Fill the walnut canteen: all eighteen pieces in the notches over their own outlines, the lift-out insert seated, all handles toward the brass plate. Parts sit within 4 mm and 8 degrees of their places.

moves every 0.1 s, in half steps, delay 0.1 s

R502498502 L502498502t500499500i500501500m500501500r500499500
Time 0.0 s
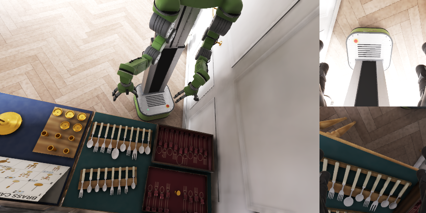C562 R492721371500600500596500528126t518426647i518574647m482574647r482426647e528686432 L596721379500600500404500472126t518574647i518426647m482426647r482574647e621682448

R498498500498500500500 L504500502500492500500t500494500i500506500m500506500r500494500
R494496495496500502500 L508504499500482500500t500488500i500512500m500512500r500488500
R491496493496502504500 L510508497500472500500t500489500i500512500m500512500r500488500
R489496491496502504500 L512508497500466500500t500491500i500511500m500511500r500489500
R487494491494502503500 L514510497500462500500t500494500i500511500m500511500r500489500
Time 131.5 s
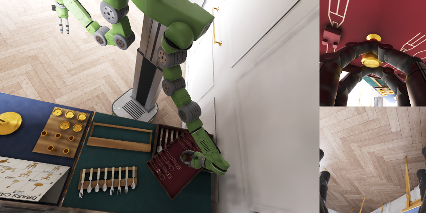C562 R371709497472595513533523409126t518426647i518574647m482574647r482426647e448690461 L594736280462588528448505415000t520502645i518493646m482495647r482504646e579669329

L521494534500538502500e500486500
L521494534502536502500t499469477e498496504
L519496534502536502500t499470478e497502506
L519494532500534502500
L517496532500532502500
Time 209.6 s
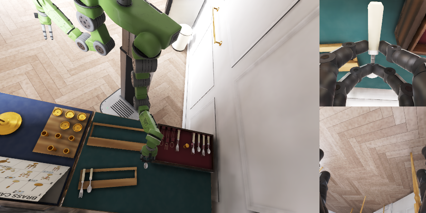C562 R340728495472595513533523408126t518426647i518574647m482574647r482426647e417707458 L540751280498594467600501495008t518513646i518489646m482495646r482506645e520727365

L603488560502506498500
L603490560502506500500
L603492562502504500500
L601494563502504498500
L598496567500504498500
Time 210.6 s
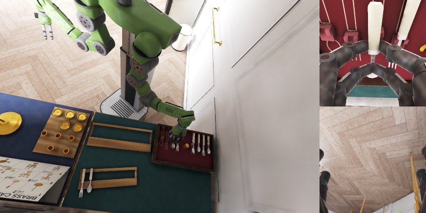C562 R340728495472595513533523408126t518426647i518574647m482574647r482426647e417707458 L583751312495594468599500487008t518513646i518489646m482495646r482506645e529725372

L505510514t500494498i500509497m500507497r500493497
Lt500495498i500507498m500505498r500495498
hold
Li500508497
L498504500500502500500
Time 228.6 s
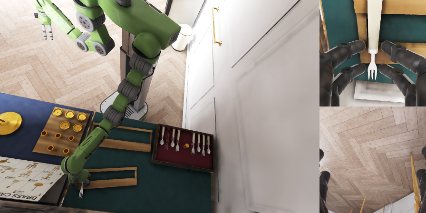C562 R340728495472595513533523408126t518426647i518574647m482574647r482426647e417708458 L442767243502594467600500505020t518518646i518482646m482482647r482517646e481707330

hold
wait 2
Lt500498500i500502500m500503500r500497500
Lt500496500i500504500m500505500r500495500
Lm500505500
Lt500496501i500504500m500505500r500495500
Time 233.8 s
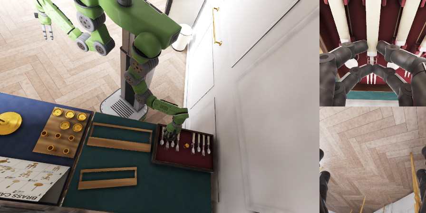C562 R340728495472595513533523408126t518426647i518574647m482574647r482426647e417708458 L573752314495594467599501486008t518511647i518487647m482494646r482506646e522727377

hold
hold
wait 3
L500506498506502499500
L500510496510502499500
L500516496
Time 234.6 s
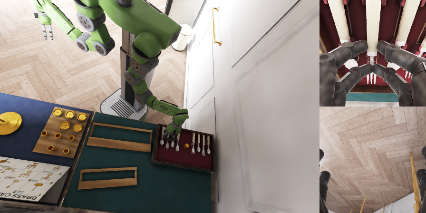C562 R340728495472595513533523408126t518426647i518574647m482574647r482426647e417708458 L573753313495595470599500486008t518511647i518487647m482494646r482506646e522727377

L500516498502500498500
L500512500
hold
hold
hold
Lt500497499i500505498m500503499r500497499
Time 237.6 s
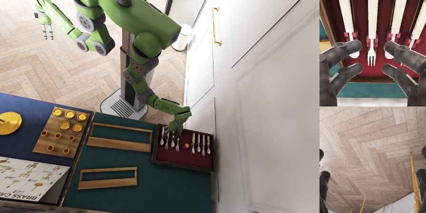C562 R340728495472595513533523408126t518426647i518574647m482574647r482426647e417708458 L573742316496596472599500486039t518528646i518473646m482473647r482527646e524720375

L506460541i500489500
L506458543
L506458543
L506462541
L507468533
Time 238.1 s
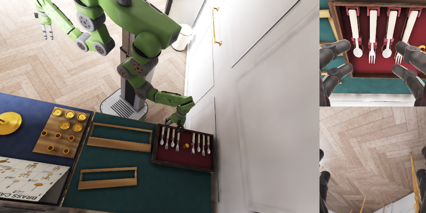C562 R340728495472595513533523408126t518426647i518574647m482574647r482426647e417708458 L575731327496596471599500486059t518538646i518462646m482462646r482538646e520709380

L506476525
L505484516
L501492508
hold
hold
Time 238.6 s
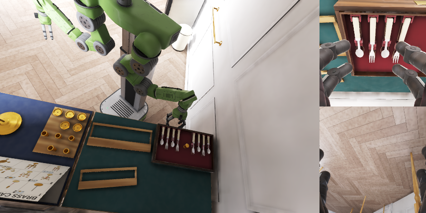C562 R340728495472595513533523408126t518426647i518574647m482574647r482426647e417708458 L575727331496596472599500486059t518538646i518462646m482462646r482538646e519704381

hold
hold
hold
hold
hold
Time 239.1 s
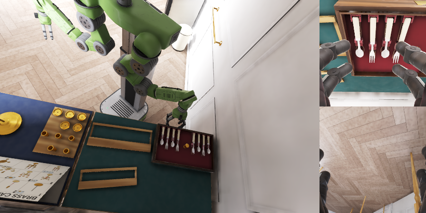C562 R340728495472595513533523408126t518426647i518574647m482574647r482426647e417708458 L575727330496596472599500486059t518538646i518462646m482462646r482538646e519704381

hold
L502500500
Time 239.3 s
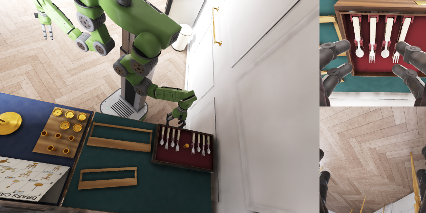C562 R340728495472595513533523408126t518426647i518574647m482574647r482426647e417708458 L575727330496596472599500486059t518538646i518462646m482462646r482538646e519704381

done
